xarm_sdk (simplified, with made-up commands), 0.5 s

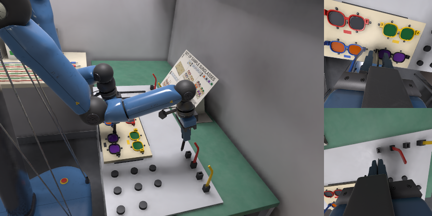R 626 -269 927, 21 0 -98, 0 -100 0, 7. L 367 -86 910, 21 -1 -98, 0 -100 1, 30. Base. Camera 253 -875 1503, 32 78 -54, 95 -30 13
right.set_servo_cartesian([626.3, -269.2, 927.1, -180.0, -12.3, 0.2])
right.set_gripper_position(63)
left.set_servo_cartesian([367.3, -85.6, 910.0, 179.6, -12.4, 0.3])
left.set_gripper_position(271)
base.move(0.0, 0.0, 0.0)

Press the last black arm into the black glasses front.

right.set_servo_cartesian([510.2, -246.4, 928.3, -179.9, -12.1, 0.2])
right.set_gripper_position(0)
left.set_servo_cartesian([393.3, -81.2, 920.1, 179.6, -12.5, 0.3])
base.move(0.1, 0.1, 0.0)
